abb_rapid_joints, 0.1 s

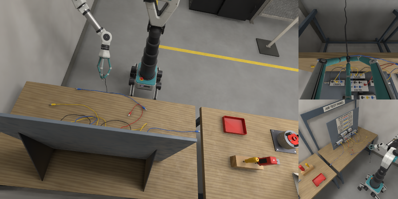R joints 11 86 -74 128 -28 -44 49, 426 -355 852, 72 1 -70, 34 87 36, 14, tips 0 -12 201, 9 7 198, -14 8 200. Torso joints 432. Base. Camera 1122 -71 1964, -45 7 -89, -10 99 13
MoveAbsJ [11.2,86.4,-74.1,127.7,-28.2,-44.4,49.2], vmax, fine, tool0;
g_MoveTo 13.6;
Set_thumb [0.0,-12.3,201.4];
Set_index [9.0,6.7,198.5];
Set_middle [-13.8,8.1,199.6];
Set_torso [431.6];
Set_base [0.0,0.0,0.0];

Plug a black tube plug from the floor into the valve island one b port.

MoveAbsJ [4.9,85.6,-67.8,127.4,-27.9,-44.3,48.3], vmax, fine, tool0;
g_MoveTo 0.0;
Set_thumb [0.0,-5.4,199.3];
Set_index [3.2,-1.9,195.5];
Set_middle [-13.8,7.5,199.9];
Set_torso [456.6];
